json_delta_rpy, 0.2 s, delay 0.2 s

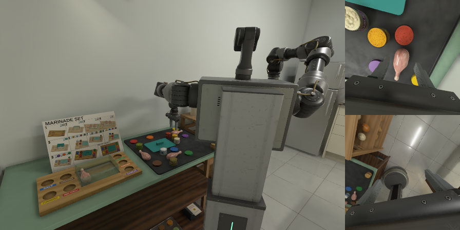R 560 -279 1179, 0 0 -100, 0 -100 0, 110. L 621 405 857, 0 0 -100, 66 75 0, 62. Base. Camera -735 135 1402, 93 19 -30, 21 -98 3

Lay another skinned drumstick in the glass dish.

{"left": {"position": {"x": -1.2, "y": -1.5, "z": -19.2}}}
